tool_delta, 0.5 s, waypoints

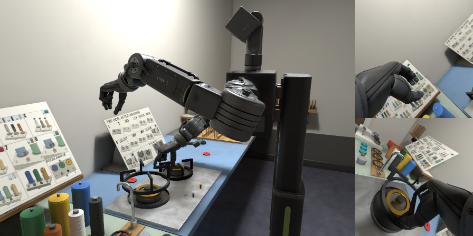R -58 422 1009, -23 97 -9, -91 -25 -33, 39, tips 13 4 105, 13 74 106, 5 38 52, -9 36 47, -18 35 43. L -206 149 827, -28 94 20, 76 35 -55, 22, tips 13 -22 104, 20 -56 105, 5 -56 105, -8 -34 55, -18 -33 50. Base. Camera 555, 0 21 98, 100 0 0

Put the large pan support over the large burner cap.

R508490499498500500485t503539491i502469494m500499501r501498501l501499500 L500500500500500500501t500501500m500500499r500500500l500500500 B500500500
